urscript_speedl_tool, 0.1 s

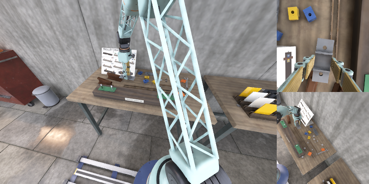R -113 493 807, 0 100 2, -30 2 -96, 57. Base. Head -20 42. Camera 597, 0 66 75, 100 0 0

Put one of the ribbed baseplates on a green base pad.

speedl(in_tool([-0.121, 0.213, -0.066, -0.04, 0.02, -0.11]), a=5)
rq_move(186)
set_base([0.000, 0.000, 0.00])
set_head([0.00, 0.00])
